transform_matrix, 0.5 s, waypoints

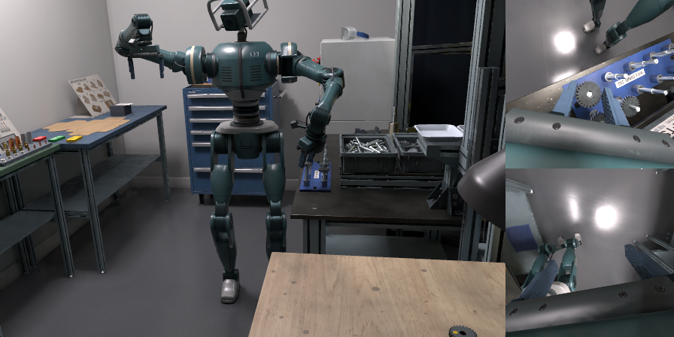R 309 -368 1227, 0 0 -100, 0 -100 0, 110. L 511 263 907, -39 -23 -89, -73 67 15, 42. Base. Camera 2158 184 1410, -95 -7 -30, -6 100 -4
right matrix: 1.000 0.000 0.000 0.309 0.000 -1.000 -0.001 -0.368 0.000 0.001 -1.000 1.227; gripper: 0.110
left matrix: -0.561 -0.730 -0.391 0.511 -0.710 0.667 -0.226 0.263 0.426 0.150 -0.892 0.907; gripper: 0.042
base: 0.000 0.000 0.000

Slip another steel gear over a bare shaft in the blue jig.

left matrix: -0.550 -0.725 -0.415 0.511 -0.696 0.673 -0.252 0.263 0.462 0.151 -0.874 0.896; gripper: 0.032
